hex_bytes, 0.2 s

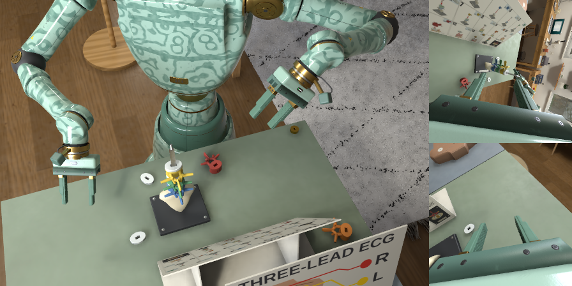R -360 1073 627, -3 77 -64, -100 0 4, 61. L 119 853 723, -63 67 -39, -68 -72 -14, 61. Base. Camera 1218, 0 80 60, 100 0 0

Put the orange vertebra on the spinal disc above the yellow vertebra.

80080080080080080072E9236FC6DBA06916C18730800800800
